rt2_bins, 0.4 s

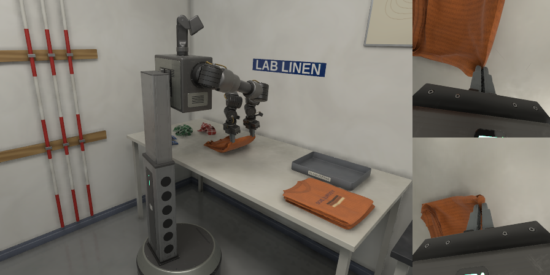R 605 41 112, 29 15 -94, 19 -98 -10, 6. L 410 7 112, 23 14 -96, 19 -98 -10, 3. Base. Camera -647 -1426 736, 48 81 -32, 86 -51 1

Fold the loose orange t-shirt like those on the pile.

0 128 128 130 128 128 128 245 128 128 130 128 128 128 249 128 128 128
